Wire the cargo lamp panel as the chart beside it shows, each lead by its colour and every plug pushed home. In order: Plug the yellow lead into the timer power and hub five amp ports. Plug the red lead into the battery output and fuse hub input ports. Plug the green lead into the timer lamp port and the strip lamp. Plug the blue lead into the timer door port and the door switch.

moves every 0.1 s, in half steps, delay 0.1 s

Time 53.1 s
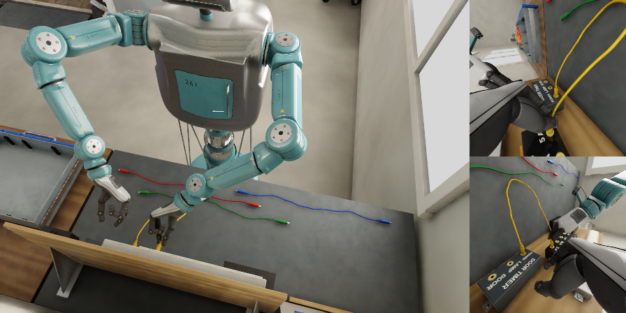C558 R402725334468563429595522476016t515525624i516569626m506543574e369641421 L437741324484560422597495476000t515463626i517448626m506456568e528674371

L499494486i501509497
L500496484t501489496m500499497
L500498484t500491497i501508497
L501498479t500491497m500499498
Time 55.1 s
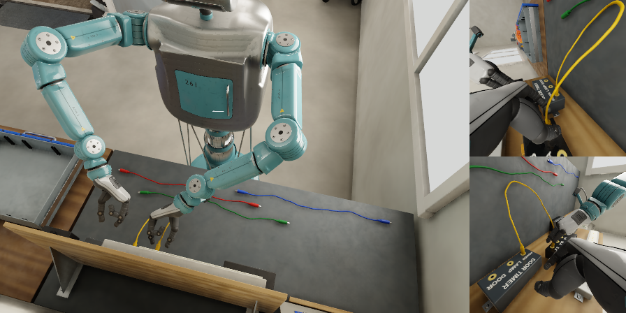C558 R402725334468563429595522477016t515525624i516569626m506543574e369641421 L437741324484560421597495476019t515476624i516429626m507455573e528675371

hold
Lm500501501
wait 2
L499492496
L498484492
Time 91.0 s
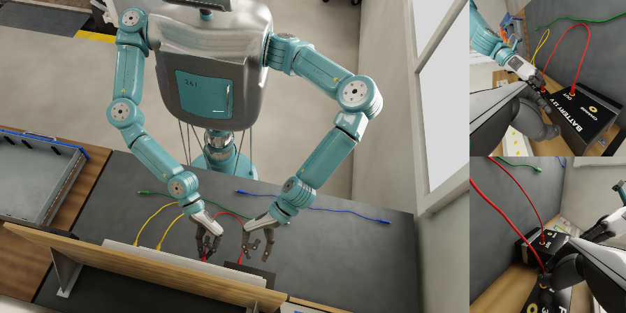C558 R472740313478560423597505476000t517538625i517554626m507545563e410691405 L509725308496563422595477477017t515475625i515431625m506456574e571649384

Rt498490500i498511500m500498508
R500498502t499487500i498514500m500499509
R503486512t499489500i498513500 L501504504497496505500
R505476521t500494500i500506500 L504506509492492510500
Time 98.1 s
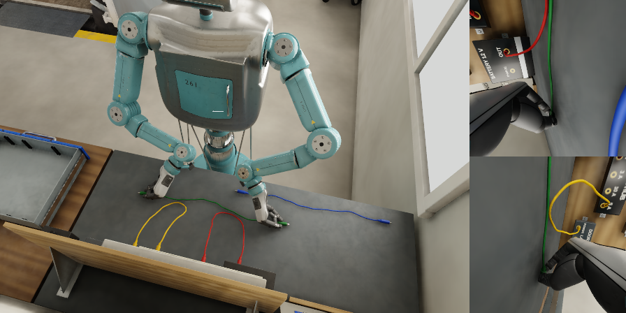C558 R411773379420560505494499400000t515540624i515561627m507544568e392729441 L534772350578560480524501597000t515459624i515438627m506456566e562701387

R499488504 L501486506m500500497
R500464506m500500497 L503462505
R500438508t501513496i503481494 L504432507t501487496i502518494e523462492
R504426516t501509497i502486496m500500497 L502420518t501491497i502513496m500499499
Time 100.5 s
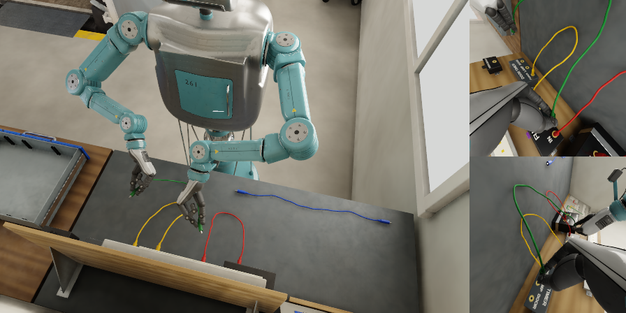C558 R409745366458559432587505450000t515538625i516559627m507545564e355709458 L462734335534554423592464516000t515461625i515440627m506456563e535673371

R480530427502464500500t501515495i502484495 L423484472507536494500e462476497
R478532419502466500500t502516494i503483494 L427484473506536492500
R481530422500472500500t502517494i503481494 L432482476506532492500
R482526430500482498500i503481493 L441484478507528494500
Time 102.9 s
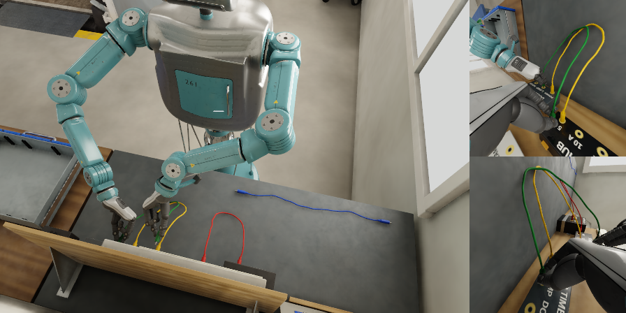C558 R400756330478561424597505475000t515537625i516559627m507545564e361689428 L438728327509558419587457478000t515462625i515440627m507456564e520666372

Rt502515495i502485495m500500499
Rt501516494i502483494
Rt501517494i503481494
R497500495
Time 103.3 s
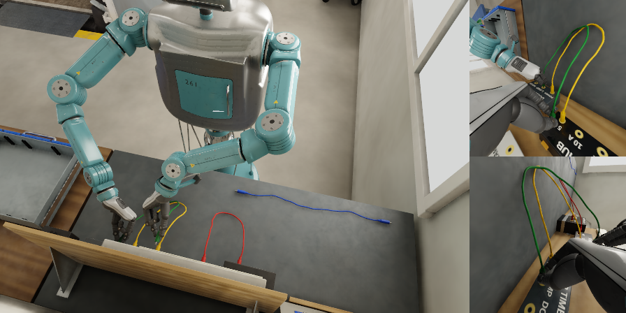C558 R400756330478561424597505475000t516538625i515559627m507545563e361689428 L438729327509558419587457478000t515462625i515440627m507456564e520666372

R496500493
R496498491t500517494i502481493
R493498489
R493500489499502502500
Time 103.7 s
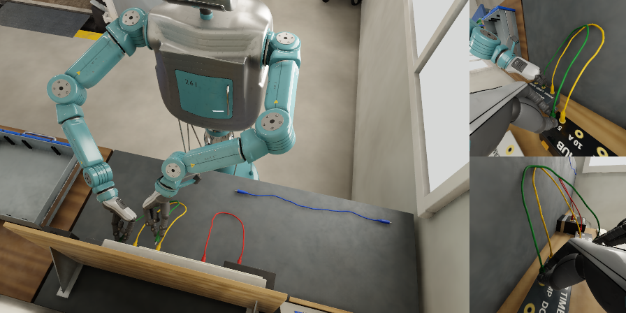C558 R401755330478561424597504476000t517538625i515559627m507545563e361688427 L438728327509558419587457479000t515462625i515440627m507456564e520666372

R494500491
hold
hold
hold
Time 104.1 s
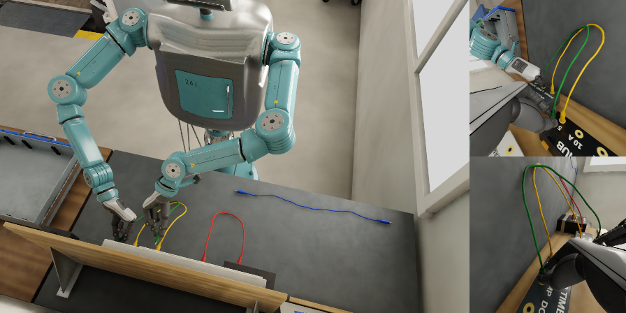C558 R401756329477560424597505475000t517538625i515559627m507545563e361688427 L438728327509558419587457478000t515462625i515440627m507456564e520666372

R496500499500500500500t500509497i502490497
R499502502t500501500i500499500
R499502502t500499500i500501500
R501502504t500498500i500501500
R502504510t500498499i500501499
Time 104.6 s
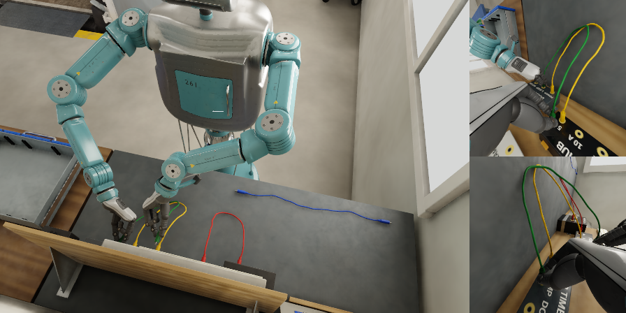C558 R400756330477560424597505475002t516536625i515562627m507545563e361689428 L438729326509558419587457478000t515462625i515440627m507456564e520666371

R506508515t500498499i499502499
R507510519t500493500i499507499m500498503
R504510517498498500500t499491500m500499504
R503506512t499494500i500504499m500499508
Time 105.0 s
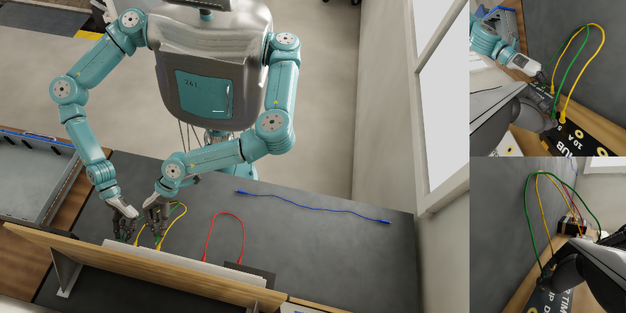C558 R401758333477560423597505476010t516530625i515567626m507544565e360693431 L438729326509558419587457478000t515462625i515440627m507456564e520666371

Ri500500499
Rm499501504
Ri500499500m499500502
Rm500500502
Rt500505500i501495500m500500503
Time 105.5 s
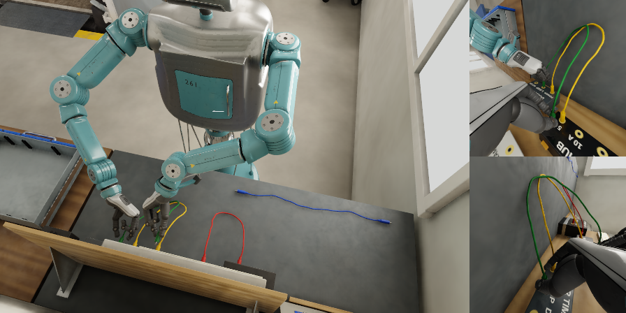C558 R402758334478560423597505476013t515528624i515567625m506543572e359694432 L438729326509558419587457478000t515462625i515440627m507456564e520666372

R501500496
Rt500505500i500495500
Rt500504500i500495500
Rt499504500i500495500
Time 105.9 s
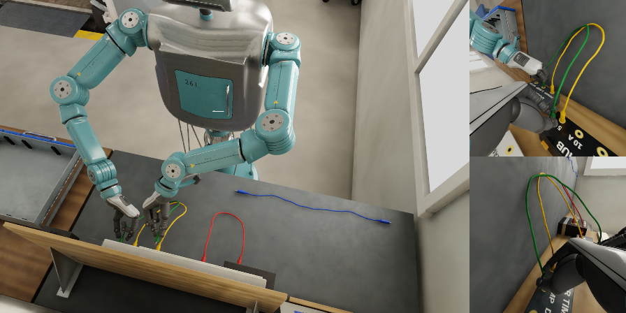C558 R402758333478560423597505476004t516533624i516561626m506544574e360693431 L438729326509558419587457478000t515462625i515440627m507456564e520666372

Rt500504500i501495500
Rt500505500i501495500
Rt500505500i501495500
Rt500501500
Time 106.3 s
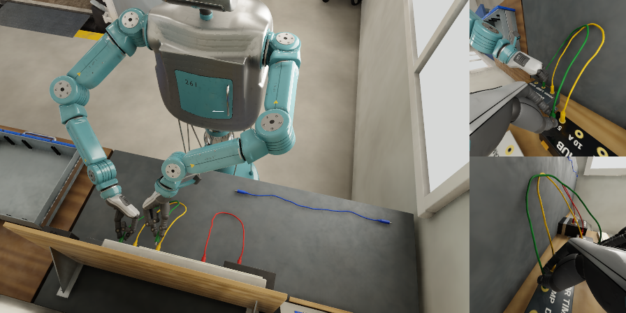C558 R402758333478560423597505476000t515537625i516556626m506544574e360693431 L438729326509558419587457478000t515462625i515440627m507456564e520666372

Rt500504498i500495498m500500499
Rt501507497i501493497m500500497
hold
Rt500509498i501492498m500500497
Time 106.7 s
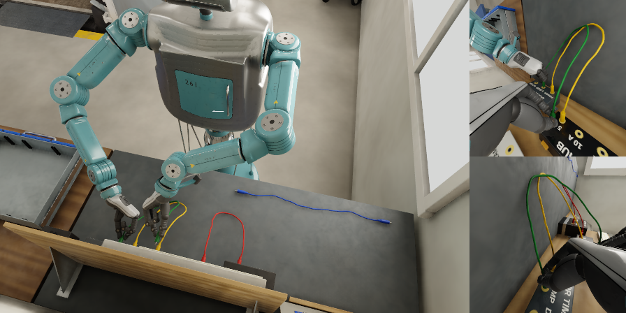C558 R402758333478560423597505476000t515538624i516555625m506544572e360693431 L438729326509558419587457478000t515462625i515440627m507456564e520666371

Rm500500497
Ri501492497m500500497
Rt501509497i502491497m500500497
R498496499m500500497
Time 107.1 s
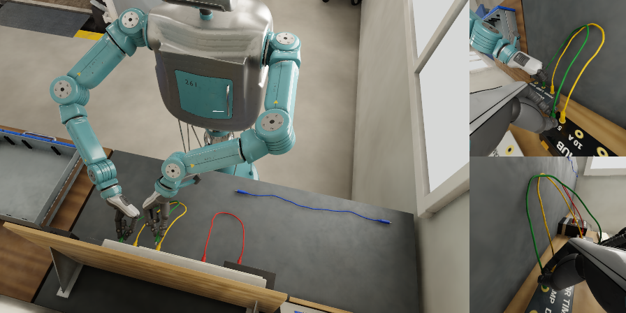C558 R402758333478560423597505476000t515538625i516555626m506544568e360693431 L438729326509558419587457478000t515462625i515440627m507456564e520666372

R497494497m500500497
R497494497 Lt501489496m500500501
R497496495m500500497
R494496491
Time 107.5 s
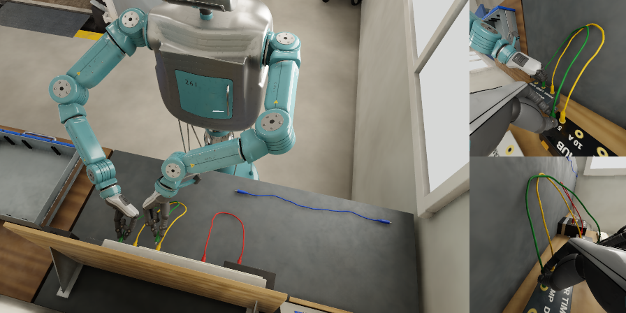C558 R401757333478560423597505476000t516539624i517555626m506544565e359692431 L438729327509558419587457478000t515461625i515439627m507456564e520666372

R493496487
R492496484m500501499
R491496480
R491494480
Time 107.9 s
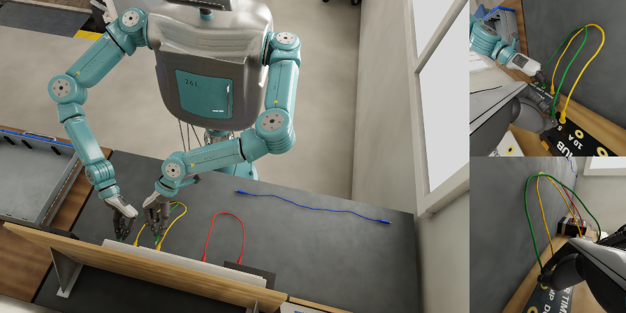C558 R401757332478561423597505477000t517538624i517554626m506545563e360690429 L438728327509558419587456479000t515461625i515439627m507456564e520666372

hold
R495496487
R496498493
hold
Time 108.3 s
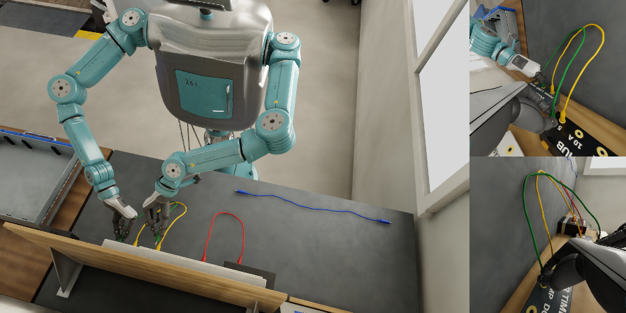C558 R401757332478560423597505477000t516538624i517555626m506545563e360690429 L438728327509558419587457478000t515461625i515439627m507456564e520666371

hold
R496500493
hold
hold
R498500499t499507498i500493498
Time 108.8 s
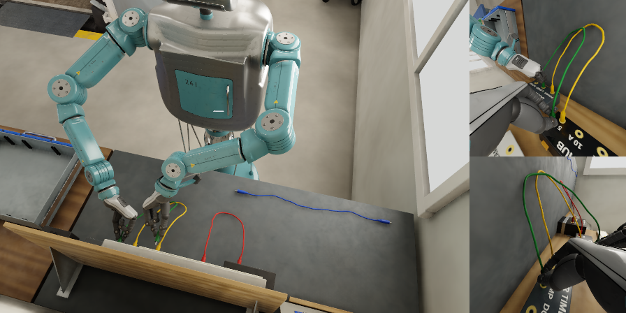C558 R401756332478560423597505476000t516538624i517555626m506545563e360690429 L438728327509558419587457478000t515461625i515439627m507456564e520666371

R499500502t499499499i499502499m500499505
R499500502t499490500i498511500m500497507
R501498504t500487500i499513499m500499506
R503486514i499513499 L497494503501500504500
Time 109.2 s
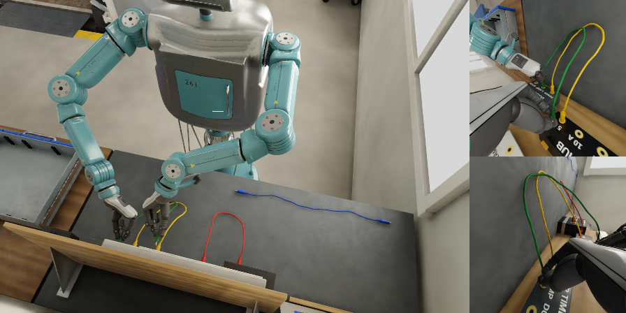C558 R401756332478560423597505476004t515533624i516561626m506543569e359691431 L438729326509558419587457478000t515461625i515439627m507456564e520666371

R506470523i499506500m500500502 L495486503500500508500
R502448524m500500502 L493482506501500512500
R496432517503500503500m500500502 L491478506501500514500
R487418505503500505500i500499500m500500502 L489476507502502516500
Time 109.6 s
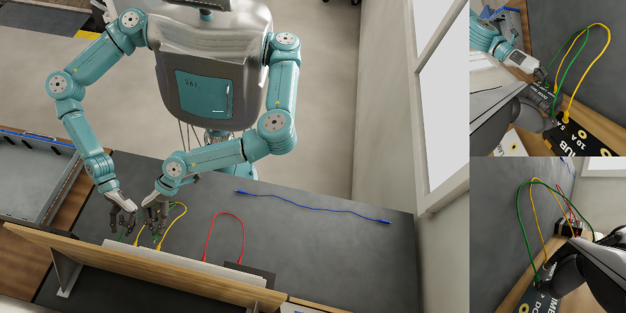C558 R401748337478560423597506476016t515525624i515570625m506543571e354687435 L436726327505559419590462478000t515461625i515439627m507456564e522666371

R481410497504500507500m500500502 L487474507502502518500
R477404491506500507500 L487470507503500520500
R479402491506500507500m500501502 L486468510501500522500
R477402491506502507500m500501501 L486468510501500522500
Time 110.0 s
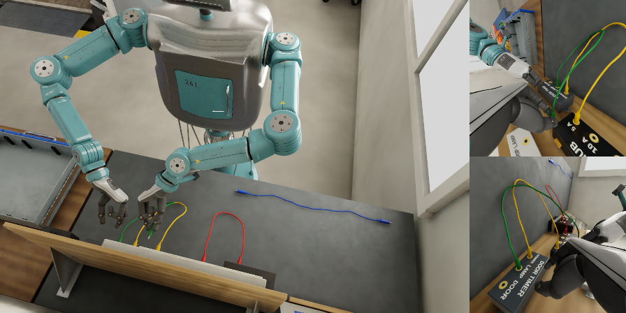C558 R397729336474561425596511476017t515525624i515570625m506543573e351670434 L433720329496560420594475477000t515461625i515439627m507456564e526667371

R477404491504500509500 L485468508503502522500
R477404491504500507500 L485468506503502520500e512500499
R479408491504500507500 L484470504501500518500e510500500
R482418492504500507500 L483472498501500512500
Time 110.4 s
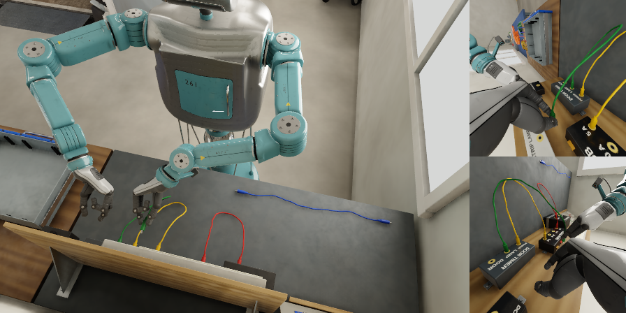C558 R392709334471562427596517476017t515525624i515569625m506544574e351659435 L430713331487561422597490476000t515461625i515439627m507456564e529667371

R486430493503500505500 L483474490501500506500
R488444493503502503500 L484476487
R488458495503502503500 L487482489499500502500
R495476497 L492490492
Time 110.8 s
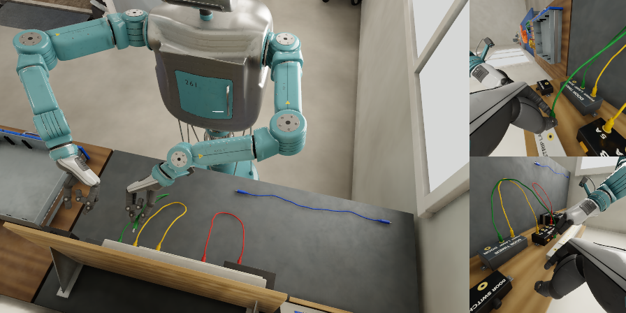C558 R389695333468562429595522476017t515525624i515569625m506544574e351654435 L426708329484560422597495476000t515461625i515439627m507456564e527665371

hold
R500500500
hold
hold
hold
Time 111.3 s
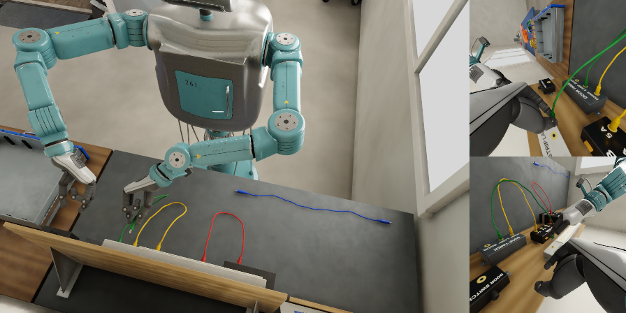C558 R388693333467562429595522476017t515525624i515569625m506544574e352653435 L426707328484560421597495476000t515461625i515439627m507456564e527665371

L498500482
L496500466502500500500
L495500462
L496500468
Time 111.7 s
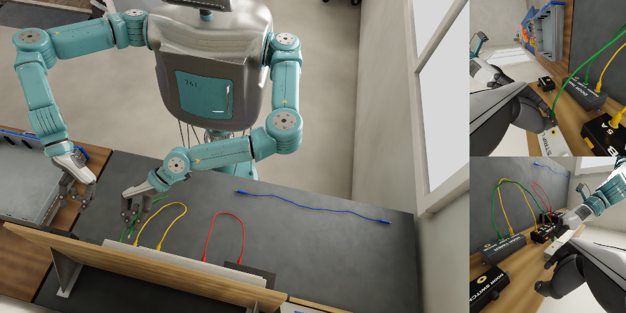C558 R388693333467562429595522476017t515525624i515569625m506544574e351653435 L425707323484560422597495476000t515461625i515439627m507456564e524664371

L497500478
L496500484
L497500488
L500500490
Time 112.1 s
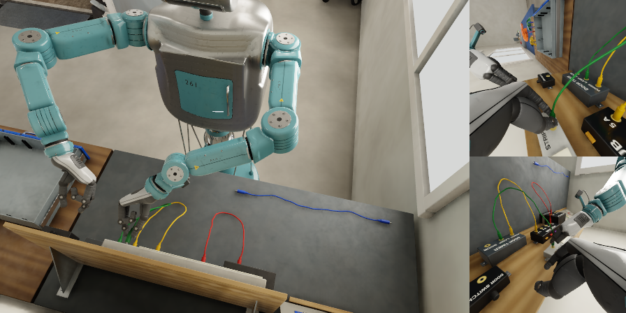C558 R388693333467562429595522476017t515525624i515569625m506544574e352653435 L424707319484560422597495476000t515461625i515439627m507456564e522664371

L500500494
Lt500490497i502511497
Lt499489496i502512496m500500499
Lt499487496i502514496
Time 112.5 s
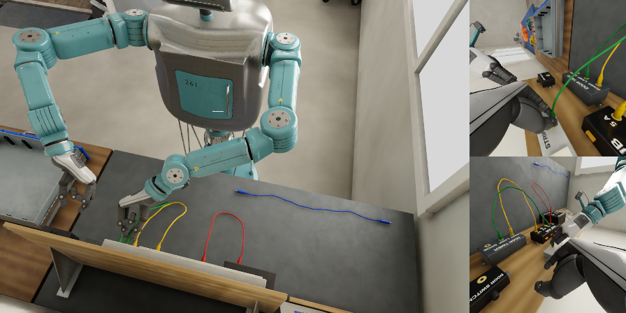C558 R388693333467562429595522476017t515525624i515569625m506544574e352653435 L424707319484560422597495476000t516461625i515439627m507456564e522664371

Lt500486495i502515495
Lt501484495i503516495m500499499
Lt501483494i503518494
L500500494i503519494
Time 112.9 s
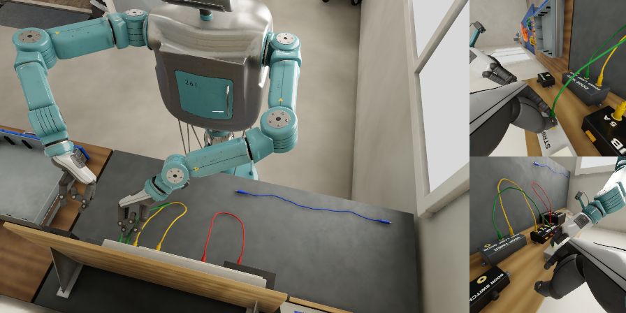C558 R388693333467562429595522476017t515525624i515569625m506544574e352653435 L424707319484560422597495476000t515460625i516439627m507455563e522664371

L500500492
L501500489
L501500489
L501500489
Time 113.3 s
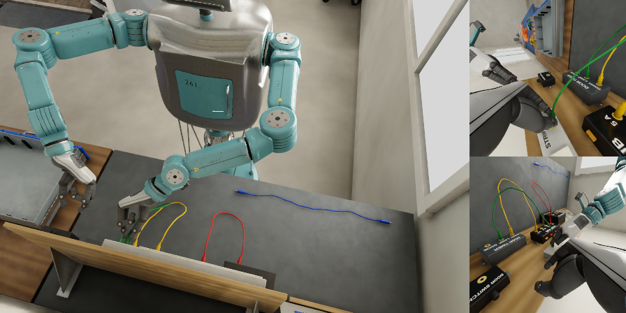C558 R388693333467562429595522476017t515525624i515569625m506544574e352653435 L424707318483561422597496476000t515460625i515439627m507455563e521663371

hold
hold
L501500496t500487495i502514495
L500498500500500500500t500496499i501505499
Lt500501500i500499500
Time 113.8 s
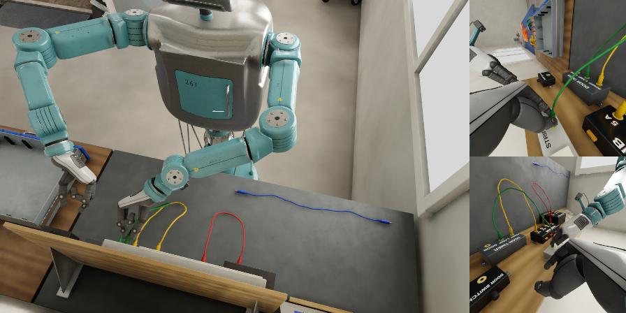C558 R388693333467562429595522476017t515525624i515569625m506544574e352653435 L424707318483561422597495476000t515461625i515439627m507455563e521663371

L498498500t500501500i500499500
L500504506t500502500i500498500
L499508513t500502500i500498500
L498510517t500506499i499496499m500500502
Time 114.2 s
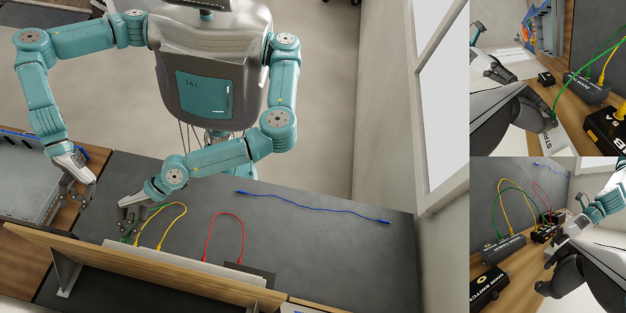C558 R388693333467562429595522476017t515525624i515569625m506544574e352653435 L424707319483560422597495476003t515463625i515437627m507455563e522664371

L498508517498498499500t500510500i500494499m500499504
L499506511t500508500i500496499m500501505
L499502504500500500500i500499500m500502507
Li500501500
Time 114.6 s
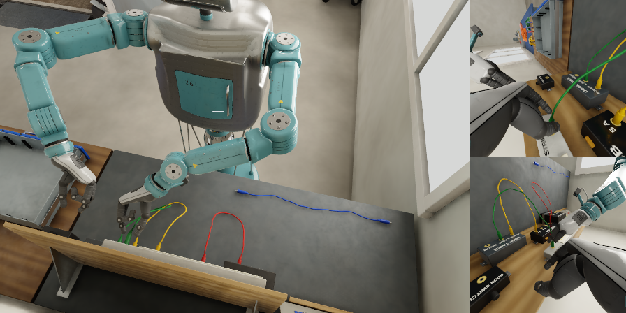C558 R388693333467562429595522476017t515525624i515569625m506544574e351653435 L423709321484560421597495476014t515472625i515432626m507455568e522665371

Lm500501504
Li500501499
Lm499500502
L501500498t500493500i500506500m499500502
Li500504500
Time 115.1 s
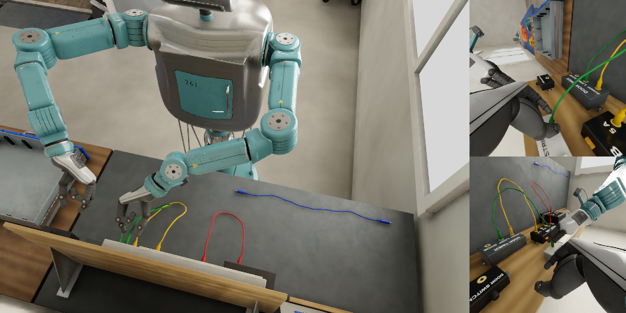C558 R388693333467562429595522476017t515525624i515569625m506544574e351653435 L423709321484560422597495476011t515472625i515434625m506457573e522665371

L501500498t500493499i500505500
Lt500494500i501506500
Lt500495500
Lt500496500i501506500
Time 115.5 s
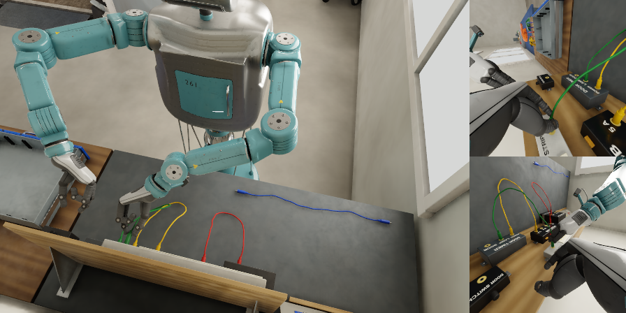C558 R388693333467562429595522476017t515525624i515569625m506544574e351653435 L424709321484560422597495476000t515464625i516442626m506457574e522665371

Lt499494500i500506500
Lt500498499i500502499
Lt500494498i500506498m500500499
Lt500492497i501507497m501500497
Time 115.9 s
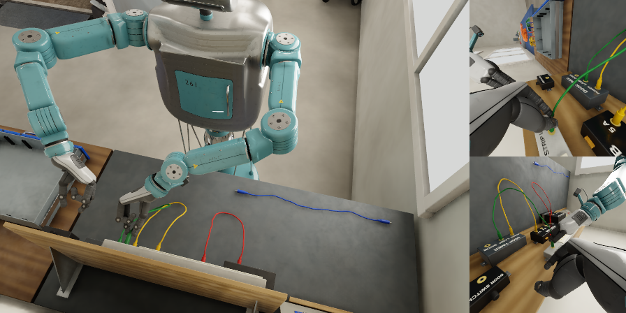C558 R388693333467562429595522476017t515525624i515569625m506544574e352653435 L424709321484560422597495476000t515462625i516444626m506457574e522665371

hold
Lt501491497i502508497m500500497
L500500500m500500497
Li501509497m500500497
Lm500500497
Lt500491497m500500497
Lm500500497
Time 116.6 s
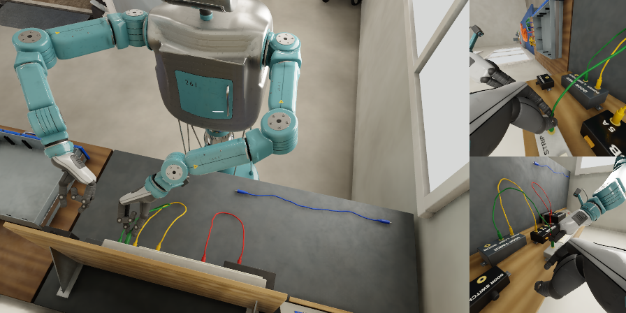C558 R388693333467562429595522476017t515525624i515569625m506544574e351653435 L424709321484560422597495476000t515461624i516444626m506456567e522665371

L500498500
L500494498m500500497
L501494496
L500496492
L501498487m500499499
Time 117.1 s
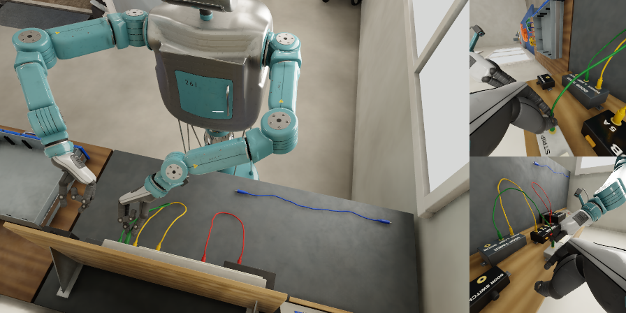C558 R388693333467562429595522476017t515525624i515569625m506544574e352653435 L424708321484560422597495476000t515461624i516444626m507456564e522664371

L502500483
L503502479
L502504475
L502502475
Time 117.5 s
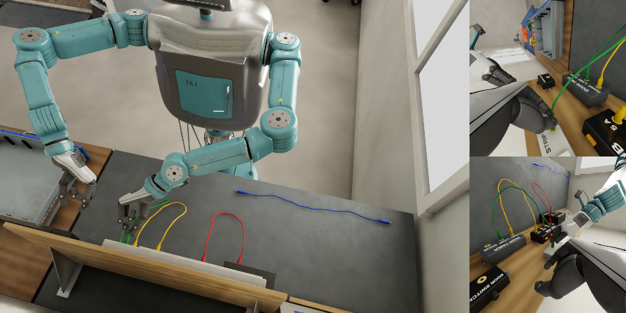C558 R389693333467562429595522476017t515525624i515569625m506544574e352653435 L424708320483560422597495476000t516461624i516444626m507455563e521664371

hold
L504500483
L503500487
hold
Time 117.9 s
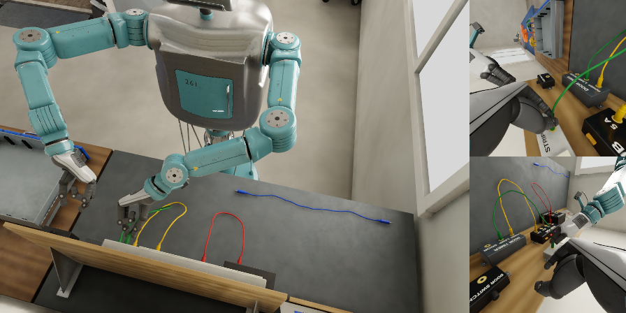C558 R388693333467562429595522476017t515525624i515569625m506544574e352653435 L423708319483561422597495475000t517461624i516445625m507455563e521664371

L503500487
hold
hold
L500498494t499493498i501507498
